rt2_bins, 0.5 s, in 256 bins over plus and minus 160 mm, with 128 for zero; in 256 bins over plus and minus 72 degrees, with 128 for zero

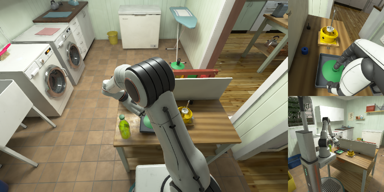R 545 146 112, 27 -14 -95, -43 -90 1, 25, tips 21 34 176, 22 99 178, 9 62 105, -14 57 94, -30 55 84. Base. Camera 20 155 827, 67 -3 -74, -4 -100 0

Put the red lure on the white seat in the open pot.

0 162 183 111 127 125 150 206 128 128 128 128 128 128 128 128 128 128 128 128 128 128 128 128 128 128
